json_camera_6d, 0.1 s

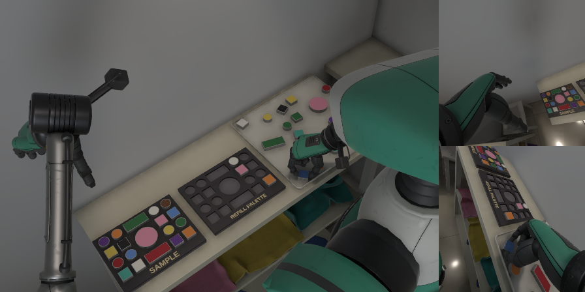R 222 71 1325, 6 64 76, -97 -13 19, 13, tips 15 27 124, 15 67 125, 7 44 74, -10 41 66, -21 39 60. L -249 26 820, 7 64 77, 74 48 -47, 96, tips 15 12 123, 21 -106 124, 4 -106 125, -13 -107 122, -28 -104 102. Base. Camera 1096, -7 -64 -77
{"right": {"position": [0.222, 0.071, 1.325], "rotation": [-0.226, 0.753, -0.618, -0.972, -0.134, 0.192], "gripper": 0.013, "thumb": [0.015, 0.027, 0.124], "index": [0.015, 0.067, 0.125], "middle": [0.007, 0.044, 0.074], "ring": [-0.010, 0.041, 0.066], "little": [-0.021, 0.039, 0.060]}, "left": {"position": [-0.249, 0.026, 0.820], "rotation": [0.666, -0.601, 0.442, 0.743, 0.480, -0.467], "gripper": 0.096, "thumb": [0.015, 0.012, 0.123], "index": [0.021, -0.106, 0.124], "middle": [0.004, -0.106, 0.125], "ring": [-0.013, -0.107, 0.122], "little": [-0.028, -0.104, 0.102]}, "base": [0.000, 0.000, 0.000]}

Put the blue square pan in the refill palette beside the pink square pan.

{"right": {"position": [0.222, 0.070, 1.324], "rotation": [-0.226, 0.753, -0.618, -0.972, -0.134, 0.192], "gripper": 0.000, "thumb": [0.016, 0.038, 0.121], "index": [0.017, 0.056, 0.122], "middle": [0.007, 0.044, 0.071], "ring": [-0.010, 0.041, 0.063], "little": [-0.021, 0.039, 0.057]}, "left": {"position": [-0.249, 0.026, 0.820], "rotation": [0.666, -0.601, 0.443, 0.743, 0.480, -0.467], "gripper": 0.096, "thumb": [0.015, 0.012, 0.123], "index": [0.021, -0.106, 0.124], "middle": [0.004, -0.106, 0.125], "ring": [-0.013, -0.107, 0.122], "little": [-0.028, -0.104, 0.102]}, "base": [0.000, 0.000, 0.000]}
